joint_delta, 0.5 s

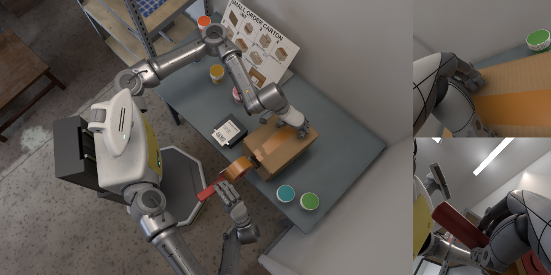R joints 61 82 -111 123 25 89 37, 336 -208 249, -39 92 -1, 14 7 99, 16, tips 16 32 133, 26 65 135, 6 63 135, -11 64 130. L joints 83 38 -69 104 62 -66 51, 673 -47 219, 0 -2 -100, -80 60 -2, 77, tips 11 -5 134, 25 -98 135, 6 -98 135, -11 -98 131. Torso joints 651. Base. Camera 336 -388 1374, 0 32 -95, 97 -21 -7

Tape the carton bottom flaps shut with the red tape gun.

R608551496570643372692485t491531487i497483493m500491496r500499500 L487502496507477511509498t500498501i500500500m500500501r500500500 B500500500
